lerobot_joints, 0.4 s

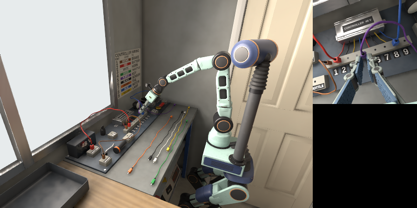R joints -9 5 -8 117 0 24 4, 564 9 131, 55 0 -83, -4 -100 -3, 12. Torso joints 230. Base. Camera 47 1017 678, 35 -85 -40, -92 -39 3
{"j1.pos": -9.4, "j2.pos": 4.9, "j3.pos": -8.5, "j4.pos": 117.1, "j5.pos": 0.3, "j6.pos": 24.5, "j7.pos": 3.7, "grip.pos": 9, "t1.pos": 229.8, "forward.pos": 0.0, "left.pos": 0.0, "turn_left.pos": 0.0}

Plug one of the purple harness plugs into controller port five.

{"j1.pos": -7.3, "j2.pos": 9.5, "j3.pos": -6.9, "j4.pos": 118.2, "j5.pos": 3.6, "j6.pos": 17.5, "j7.pos": -2.3, "grip.pos": 0, "t1.pos": 229.9, "forward.pos": -0.2, "left.pos": 0.0, "turn_left.pos": 0.0}
